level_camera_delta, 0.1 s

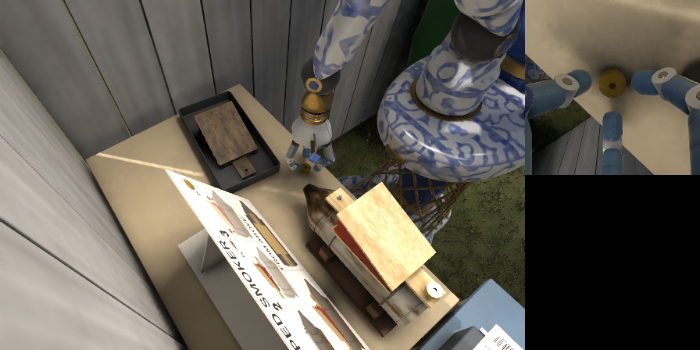R 104 680 488, -1 100 -8, -85 4 53, 37, tips 0 -27 146, 22 13 146, -23 13 146. Base. Camera 719, -1 83 55, 100 1 0

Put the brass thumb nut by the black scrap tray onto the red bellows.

R500516500500500500491t500506499i493496498m507496498
